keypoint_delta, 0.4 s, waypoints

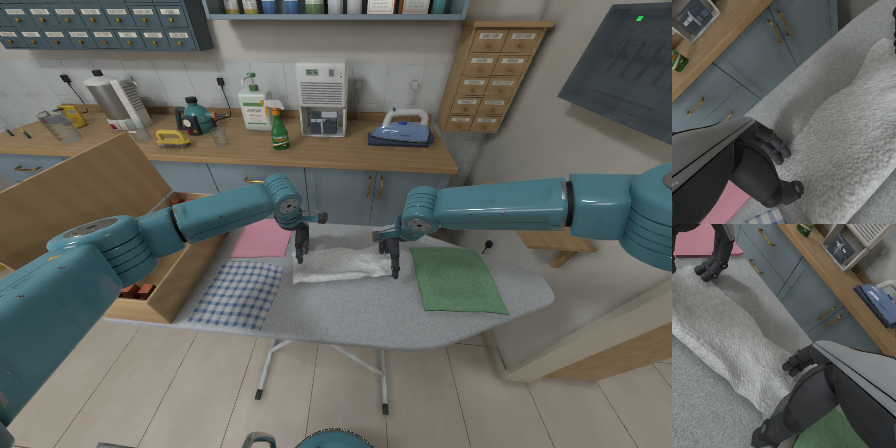R 142 482 372, 2 97 -26, -9 26 96, 88, tips 15 -5 125, 21 98 125, 4 98 125. L -96 494 404, 0 92 -39, -1 -39 -92, 36, tips 15 -21 124, 21 -73 125, 4 -72 125. Base. Head 6 43. Camera 1398, 0 68 73, 100 0 0

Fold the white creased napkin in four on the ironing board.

R500507500499499501500499491t500501500i500499500m500500500 L499502501501498495500502503t501499500i500493501m500500500 B500500500
